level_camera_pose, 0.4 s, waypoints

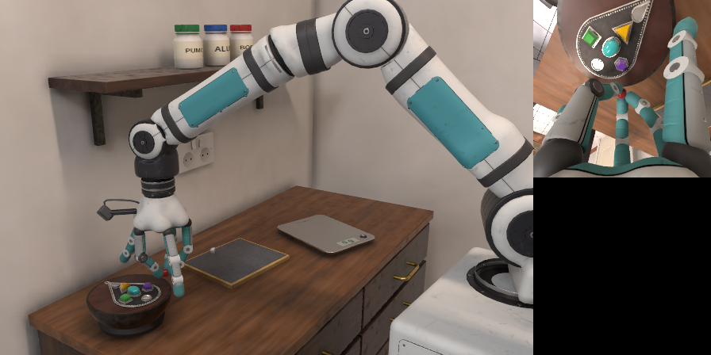R -195 436 888, 1 100 0, 72 -1 69, 10, tips 0 -13 146, 95 -31 143, 7 10 146, -7 11 146, -90 -29 145. Base. Camera 540, 0 28 96, 100 1 0
R451609472501600500572499569010t500500500i500500500m500500500r500500500l500500500 B500500500

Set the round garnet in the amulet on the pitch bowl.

R444611462500600500576500565000t500506496i505498496m496496497r504495497
